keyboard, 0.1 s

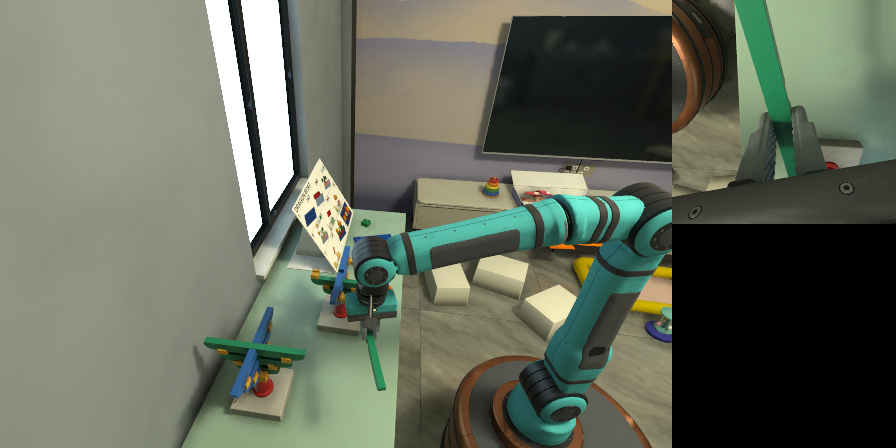R 69 705 573, 0 100 0, -99 0 -11, 15. Camera 1639, -1 56 83, 100 2 0

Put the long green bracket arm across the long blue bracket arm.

> a5 r15 w13 q4 x7
